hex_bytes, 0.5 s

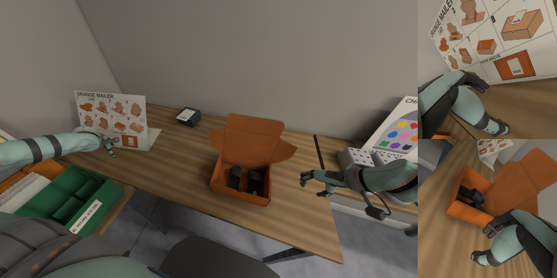R 337 463 210, 0 100 0, -67 0 74, 36, tips 13 15 104, 18 63 105, 3 64 105. L -483 509 437, -1 100 5, 55 5 -84, 69, tips 13 2 104, 18 -80 105, 4 -80 105. Base. Camera 1426, -2 71 70, 100 2 0

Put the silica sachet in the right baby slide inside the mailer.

8018047FF8008008008D18008008008008008008008008004934EB9017A07C739B247800800800800800800800800800800800800
